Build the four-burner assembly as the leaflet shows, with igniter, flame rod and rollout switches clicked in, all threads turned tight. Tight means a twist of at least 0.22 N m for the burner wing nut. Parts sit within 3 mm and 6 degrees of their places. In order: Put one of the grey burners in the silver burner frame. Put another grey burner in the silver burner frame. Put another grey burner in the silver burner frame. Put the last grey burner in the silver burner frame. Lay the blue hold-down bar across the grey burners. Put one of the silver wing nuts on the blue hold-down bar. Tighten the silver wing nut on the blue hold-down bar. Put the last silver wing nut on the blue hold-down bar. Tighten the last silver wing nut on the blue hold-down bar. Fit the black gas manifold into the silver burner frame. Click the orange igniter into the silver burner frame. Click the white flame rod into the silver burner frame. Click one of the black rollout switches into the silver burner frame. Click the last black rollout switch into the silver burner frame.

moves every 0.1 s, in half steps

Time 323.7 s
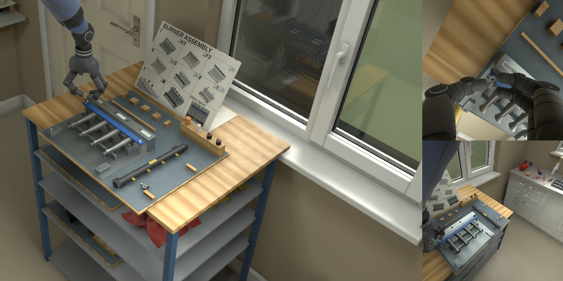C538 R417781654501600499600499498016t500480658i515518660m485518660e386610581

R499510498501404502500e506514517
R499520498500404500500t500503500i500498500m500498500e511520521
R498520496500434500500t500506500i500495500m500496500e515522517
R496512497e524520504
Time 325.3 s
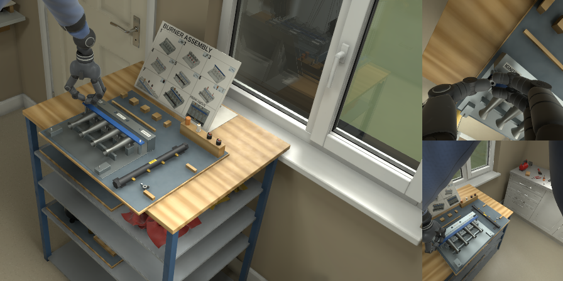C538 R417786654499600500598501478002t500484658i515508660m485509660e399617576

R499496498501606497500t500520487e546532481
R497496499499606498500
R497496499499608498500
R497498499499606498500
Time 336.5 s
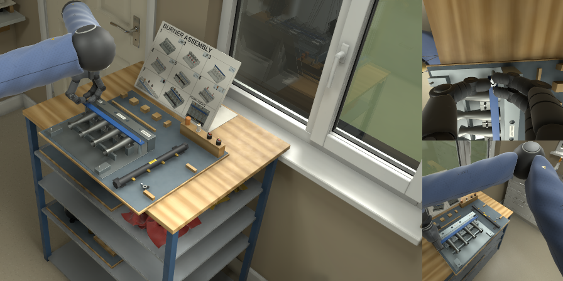C538 R416786654500600499575501567002t500486659i515508659m485512660e442670552

hold
R501492497t500512492i500491495m500489495e495488503
R501486497502496499500t500502499i500498499m500498499e488470504
R501474497502482499500t500499500i500501500m500501500e483454502
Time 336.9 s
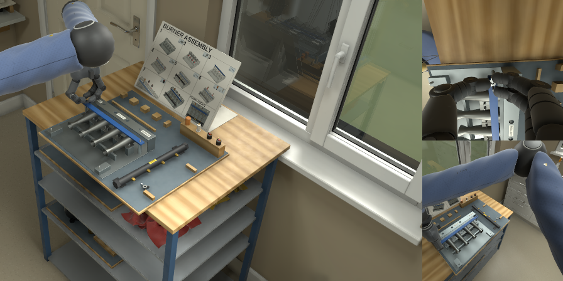C538 R417786654499600499573501568003t500485660i515508659m485512661e441667553

R500464496502464499500t500498499i500503500m500503499e482454500
R498472496502436499500t500496499i500505500m500504500
R499488498502414499500t500492500i500512501m500509500
R500498500500402500500i500511501
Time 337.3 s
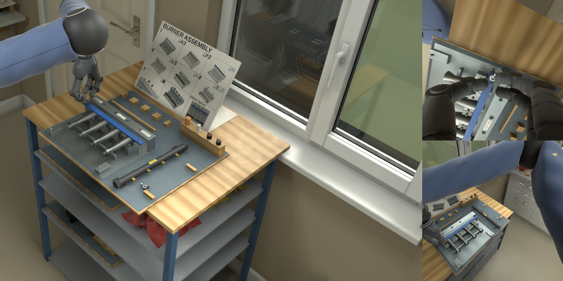C538 R417781653500600500531500595015t500479659i515515659m485518660e438658552

R499498498499400498500t500496500
R497496499500404500500m500502500e481466512
R496496497500410500500i500502500e490482507
R498496496500414500500
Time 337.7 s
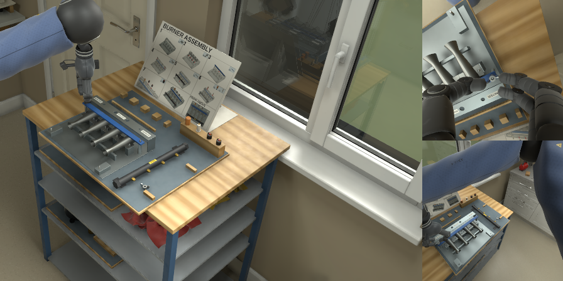C538 R417782654500600499463500593022t500477659i515521660m485522660e434652554

R499498498502410499500
R499496498502404499500
R496496497500400500500
R498496496500402500500
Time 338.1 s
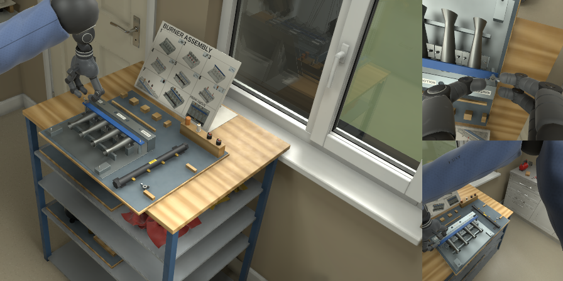C538 R417782654500600500411500546022t500477659i515522660m485522660e431646555

R499496498500402500500
R499496498500398500500
R497496499500396500500
R496496497500398500500e471466519
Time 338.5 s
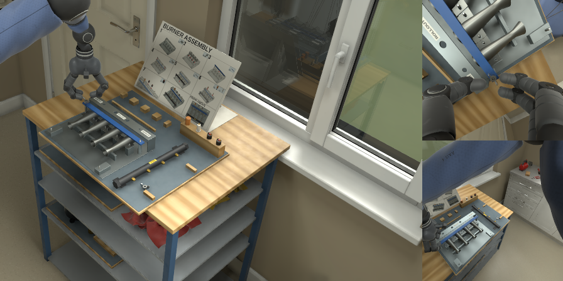C538 R417782654500600499404500473022t500477659i515522660m485522660e425638558

R498496496502398499500
R497494499502396499500
R499496498500394500500
R499496498500396500500e465470524
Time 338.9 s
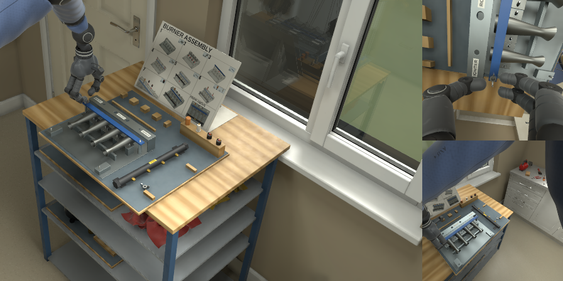C538 R417782654500600499450500413022t500477659i515522660m485522660e418630562

R499496498501396502500
R496496497500398500500
R498496496500398500500e461472529
R499496498502396499500
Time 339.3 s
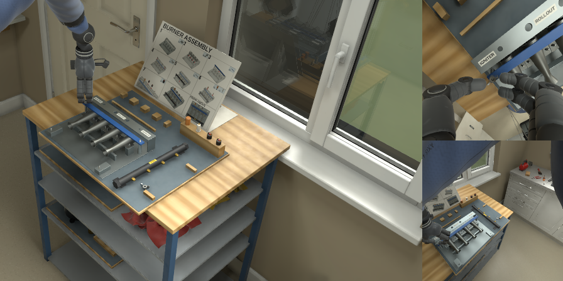C538 R417782654500600499523499403022t500477659i515522660m485522660e409623567

R497496499503396501500
R498496496500396500500
R498496496500398500500
R496496497500398500500e457480535
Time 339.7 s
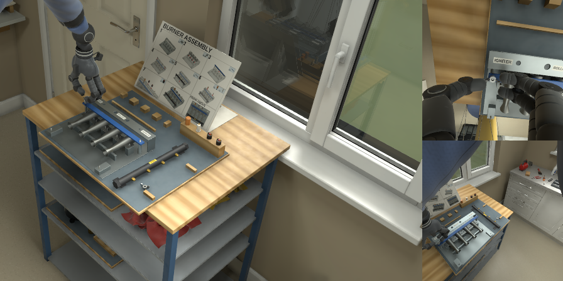C538 R417782654500600500585500447022t500477659i515522660m485522660e400617572

R498498496500396500500
R497496499500396500500
R498504496500398500500
R498514496500398500500
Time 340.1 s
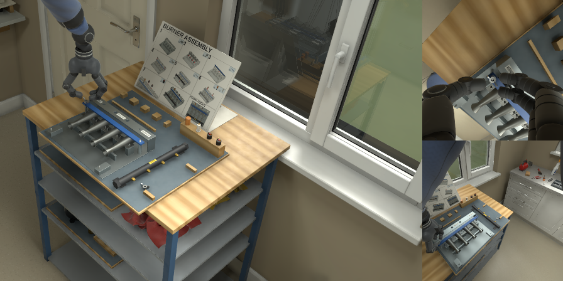C538 R417783654500600499598500520022t500477659i515522660m485522660e390612579

R498520496500412500500t500506500i500495500m500495500
R499516498501450502500e504516521
R499510498i500495500m500495500e523520502
Rt500503500i500495500m500495500e523516497
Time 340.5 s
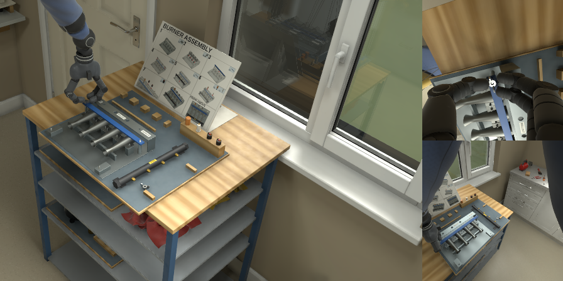C538 R417787654500600500587501550012t500482659i515517660m485517660e388613583

Rt500503500i500495500m500495500
Rt500498500i500495500m500499500
Ri500495500m500500499
Ri500495500
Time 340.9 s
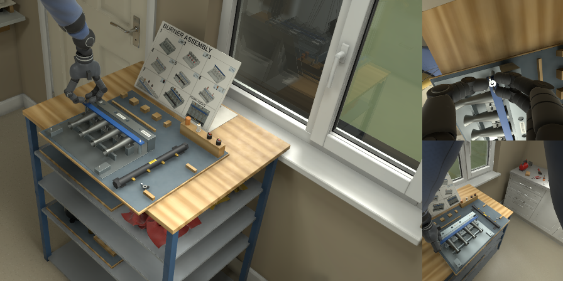C538 R417786654500600500587501550010t500481659i515511660m485516661e389613583

Ri500495500
R498496496502512499500t500507496i500497497m500494497
R498496496502552499500t500515492i500492494m500488494
R498496496500590500500t500520487i500488491m500482490
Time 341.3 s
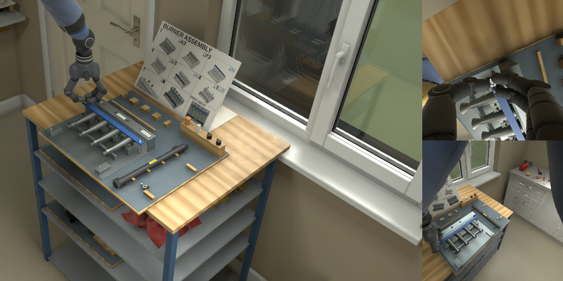C538 R416786654500600500596500527003t500485657i515506658m485515660e391614581

R501496497500606500500t500517489
R499496498500608500500t500518489i500488493m500481491
R499496498499606498500
R499498498499604498500t500519488m500482490e546532484
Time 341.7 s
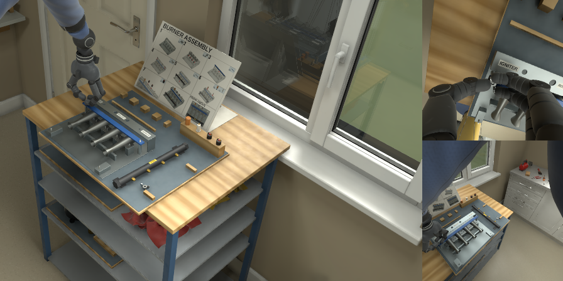C538 R417786654500600500587500450002t500485658i515506658m485514661e402619574

R498498496500606500500i500487492
R496498497500608500500
R498498496499606498500
R496498497499602498500e536538491
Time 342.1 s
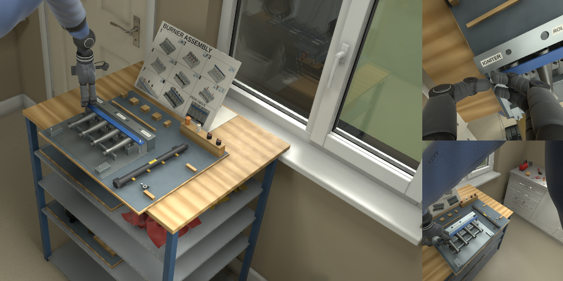C538 R417786654500600500526500403002t500486658i515506658m485514661e412626567

R497498499499602498500
R497498499498602501500
R497498499498602501500
R497498499500602500500e534542492
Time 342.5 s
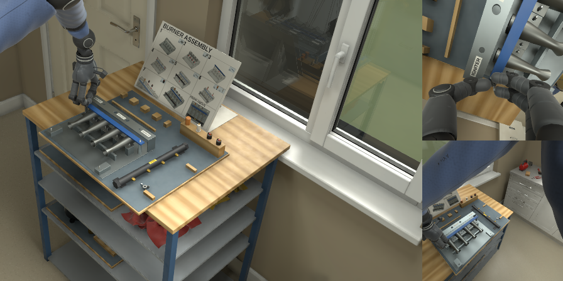C538 R417786653500600500453500412002t500486658i515506659m485514661e420634562

R497498499500602500500
R497498499498600501500
R498500501498602501500
R498500501499604503500e529544495
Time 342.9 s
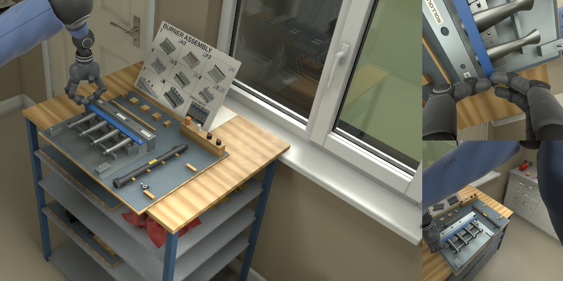C538 R417786653501600500405501467002t500486658i515506659m485514661e427641559

R498498501501602502500
R498500501500602500500
R498500501501602502500
R499500503501602502500
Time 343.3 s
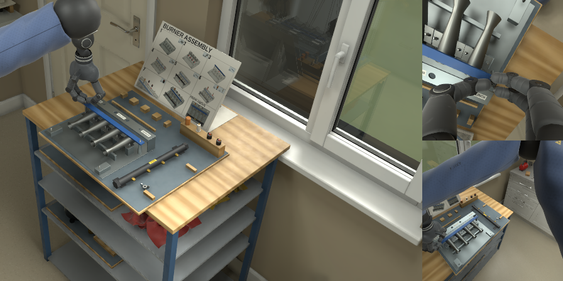C538 R417786653501600500405501532002t500486658i515506659m485514661e432650556

R501500502501602502500
R501500502501602502500e521540496
R501500502501604502500
R501500502501602502500
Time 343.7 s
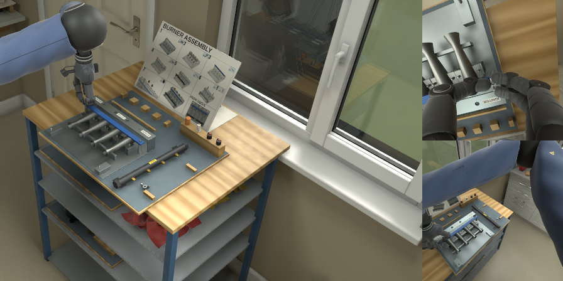C538 R416786653501600499462501593002t500486658i515506659m485514661e437657555

R500500500501602502500
R502500499502600499500
R502500499502598499500
R502500499502598499500
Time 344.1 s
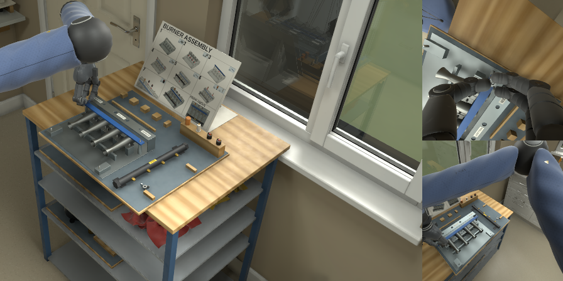C538 R416786654500600499534501594002t500486658i515506659m485514661e440665554

R502500499503598501500
R501500497503586501500
R501500497502548499500
R501500497500516500500
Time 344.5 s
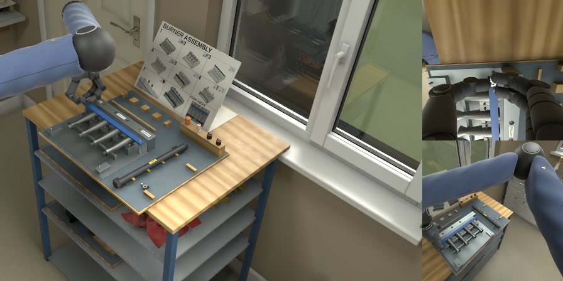C538 R416786654500600500575501567002t500486658i515506659m485514661e442671552

hold
hold
R503494496t500512492i500491495m500488494e495486503
R503486496501496497500t500503498i500498499m500497499e488468504
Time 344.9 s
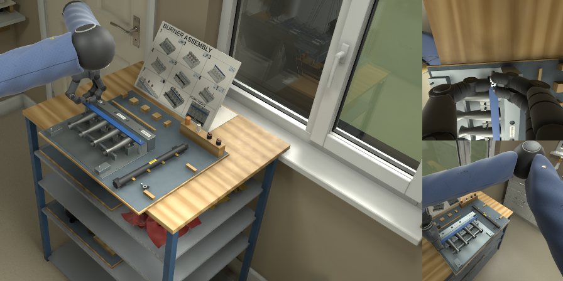C538 R416786654499600499575501566002t500485659i515506659m485514661e442669553

R500476496501484497500t500499500i500501500m500501500e483452502
R500466496502466499500t500500499i500501500m500500499e482454500
R498470496502436499500t500498500i500502500m500502500
R498488496502414499500t500494500i500511501m500507500
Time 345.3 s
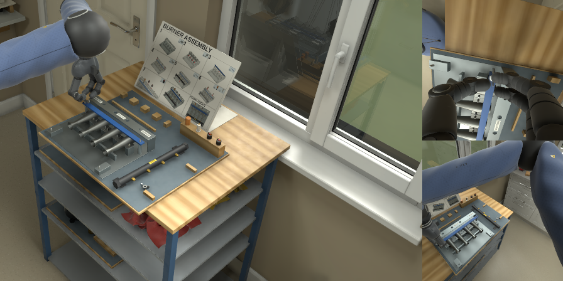C538 R417782653500600500548500588005t500484658i515507659m485515661e438660552

R498498501500404500500i500512501m500505500
R500498500500402500500
R497496499502402499500t500499500e482468509
R498496496502402499500
